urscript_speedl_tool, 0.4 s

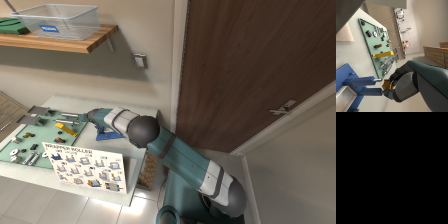R -493 628 411, -13 85 52, -99 -14 -2, 17, tips 15 32 124, 21 63 125, 4 67 125. Base. Camera 803, 0 80 60, 100 0 0

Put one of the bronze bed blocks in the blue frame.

speedl(in_tool([0.019, 0.000, 0.029, 0.00, 0.00, 0.00]), a=5)
rq_move(247)
set_thumb([0.000, 0.000, 0.000])
set_index([0.000, 0.000, 0.000])
set_middle([0.000, 0.000, 0.000])
set_base([0.000, 0.000, 0.000])
